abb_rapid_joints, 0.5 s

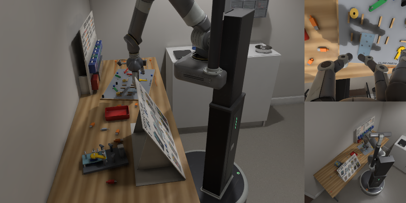R joints -62 33 -42 132 33 33 37, 421 152 942, 2 -4 -100, 53 -85 5, 14, tips 0 -20 175, 30 125 156, 0 18 178, -30 125 157. Torso joints 850. Base. Camera -486 1220 1611, 52 -70 -50, -81 -58 -4
MoveAbsJ [-62.3,33.1,-41.6,131.8,33.3,33.2,37.0], vmax, fine, tool0;
g_MoveTo 14.3;
Set_thumb [0.0,-19.8,175.3];
Set_index [30.3,125.1,156.4];
Set_middle [0.0,17.8,178.1];
Set_ring [-30.3,124.8,156.7];
Set_torso [850.1];
Set_base [0.0,0.0,0.0];

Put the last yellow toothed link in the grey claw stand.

MoveAbsJ [-43.6,35.2,-40.3,129.9,35.0,31.5,25.7], vmax, fine, tool0;
g_MoveTo 14.2;
Set_thumb [0.0,-19.2,175.3];
Set_index [30.3,125.2,156.3];
Set_middle [0.0,17.9,178.1];
Set_ring [-30.3,124.1,157.5];
